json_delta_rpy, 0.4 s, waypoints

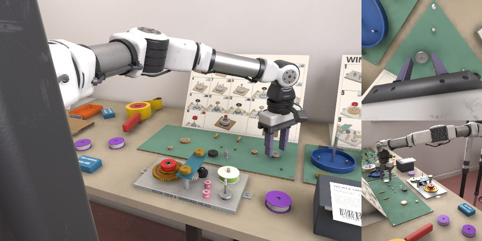R 761 -361 28, 0 -1 -100, -69 73 0, 48. Base. Camera 44 -266 411, 89 24 -38, 24 -97 -5

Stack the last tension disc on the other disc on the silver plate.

{"arm": {"position": {"x": 0.0, "y": 0.1, "z": -8.4}, "rotation": {"roll": 0.0, "pitch": 0.1, "yaw": 0.0}}, "base": {"forward": -0.2, "left": 0.0, "turn_left": 0.0}}
